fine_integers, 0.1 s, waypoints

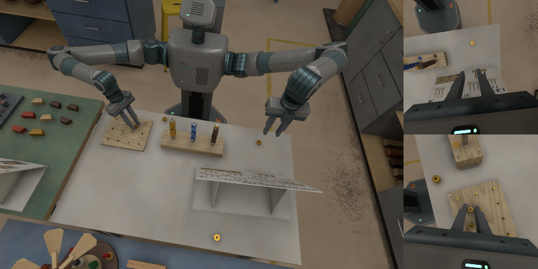R 452 -242 849, 16 36 -92, 91 -42 0, 25. L 524 358 1085, 0 0 -100, -1 100 0, 36. Base. Camera 998 110 1756, -52 -2 -85, -15 99 7
45157,-24187,84948,-24256,-15552,-4900,2485,52415,35761,108541,138,-31387,-44,3632,0,0,0

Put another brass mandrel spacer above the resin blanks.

45145,-24181,85008,-24235,-15595,-4879,0,52419,35827,108520,120,-31410,-50,3632,1,11,1
